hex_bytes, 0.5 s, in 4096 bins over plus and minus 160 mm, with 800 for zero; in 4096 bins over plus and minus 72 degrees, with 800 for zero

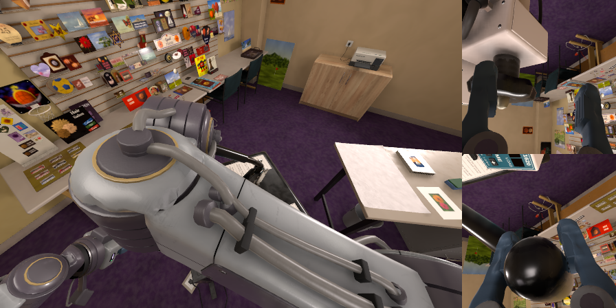R -78 261 206, -13 86 48, -94 4 -33, 32. L -269 443 101, 16 80 58, -91 -12 41, 69. Base. Head -20 50. Camera 1791, 0 77 64, 100 0 0

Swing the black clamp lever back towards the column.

A03B00B857587F985EFFF7FF805808800800800F38800800800800800
